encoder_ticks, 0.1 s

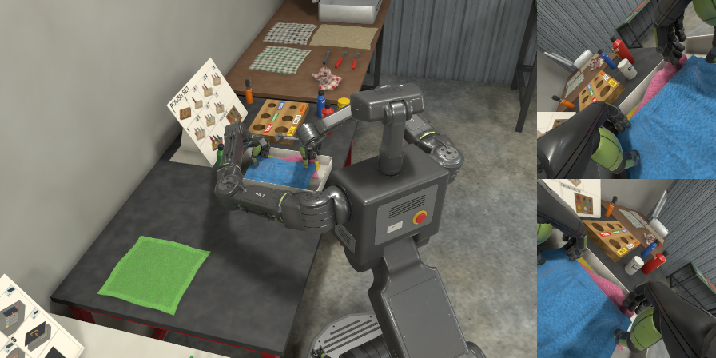R joints 103 6 -105 95 -112 96 -59, 498 3 68, 4 -3 -100, 84 -54 5, 40, tips 15 19 124, 21 74 125, 4 74 125, -13 75 121, -28 76 109. L joints 75 30 -66 64 91 -63 -33, 630 133 40, 4 -5 -100, -52 85 -6, 41, tips 15 -19 125, 21 -74 125, 4 -75 126, -13 -75 122, -27 -76 109. Torso joints 341. Base. Camera -879 743 1206, 73 -31 -61, -43 -90 -6
3221,2112,857,3126,769,3146,1374,40,15,19,124,21,74,125,4,74,125,-13,75,121,-28,76,109,2899,2395,1301,2777,3085,1332,1671,41,15,-19,125,21,-74,125,4,-75,126,-13,-75,122,-27,-76,109,341,0,0,2048

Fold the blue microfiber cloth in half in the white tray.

3221,2113,857,3126,769,3146,1374,40,15,19,124,21,74,125,4,75,125,-13,75,121,-27,77,109,2904,2394,1297,2778,3081,1325,1676,41,15,-19,125,21,-75,126,4,-75,126,-13,-75,122,-27,-77,109,341,0,0,2048
